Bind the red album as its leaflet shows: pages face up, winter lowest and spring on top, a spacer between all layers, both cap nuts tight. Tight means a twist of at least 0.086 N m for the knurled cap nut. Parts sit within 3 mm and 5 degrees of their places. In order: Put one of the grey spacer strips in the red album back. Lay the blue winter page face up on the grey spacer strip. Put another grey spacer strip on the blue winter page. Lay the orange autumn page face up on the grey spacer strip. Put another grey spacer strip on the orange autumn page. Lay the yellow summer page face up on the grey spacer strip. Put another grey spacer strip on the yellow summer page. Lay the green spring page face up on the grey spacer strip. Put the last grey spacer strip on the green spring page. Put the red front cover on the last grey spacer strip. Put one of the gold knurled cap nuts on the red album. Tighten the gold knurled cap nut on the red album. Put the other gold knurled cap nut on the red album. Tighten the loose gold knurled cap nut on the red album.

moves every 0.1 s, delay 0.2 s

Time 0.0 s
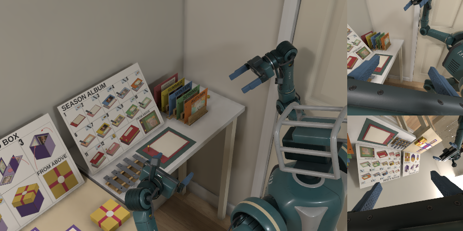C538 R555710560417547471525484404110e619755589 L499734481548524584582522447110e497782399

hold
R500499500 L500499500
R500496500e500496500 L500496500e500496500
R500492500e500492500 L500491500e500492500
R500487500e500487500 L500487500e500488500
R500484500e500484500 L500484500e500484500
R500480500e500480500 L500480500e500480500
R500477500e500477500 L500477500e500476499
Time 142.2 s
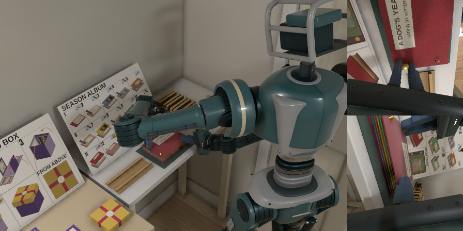C538 R506780566418529550475404515000e621753563 L472783555500600500542500409015e464701485

L500500500500552500500
L500500500500534500500
hold
hold
hold
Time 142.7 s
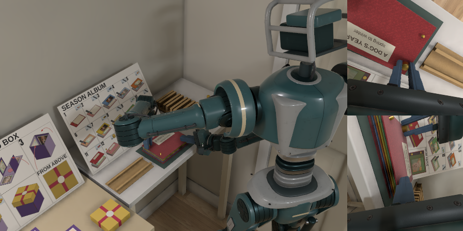C538 R506780566418529550475404515000e621753563 L472783555500600500454500411015e464701485

L500500500500519500500
L500500500500538500500
L499500500500544500500
L500500500500542501500
L500500500500527501500
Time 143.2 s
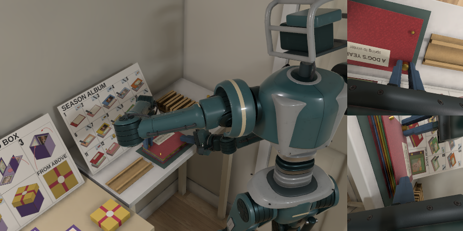C538 R506780566418529550475404515000e621753563 L472783555500600500425500433015e464701485

L500500500500510500500
hold
hold
L500500501500501500510
L500500501500501500508
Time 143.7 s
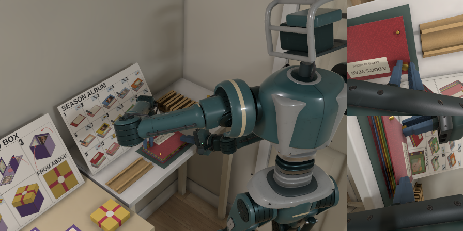C538 R506780566418529550475404515000e621753563 L472783555500600500408500460015e464701486

hold
hold
L500501500500487499500
L500501500500465499500
L500494500500459500505
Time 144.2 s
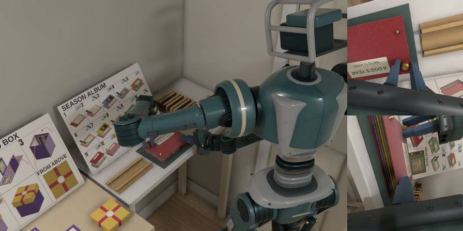C538 R506780566418529550475404515000e621753563 L472783555500600500409500459023e464701486

L500484499500472500500
L502476502500482499500
L505473507500484499500
L511478515500483498500
L519487526501483496500
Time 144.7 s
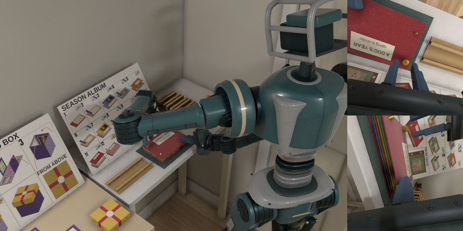C538 R506780566418529550475404515000e621753563 L473775556501600500443500418028e464698485

L524494534501483495500e503535526
L526497537501483495500
L527499538501483495500
L527500539501482494500
L527500539502482494500
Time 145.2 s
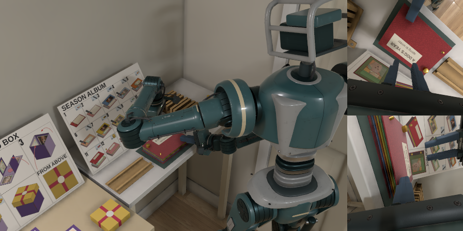C538 R506780566418529550475404515000e621753563 L484770572508600503473505404028e465711495

L527500538502483495500
L527499538502483495500
L527499539502483495500
L527500538501483495500
L528501538501483494500
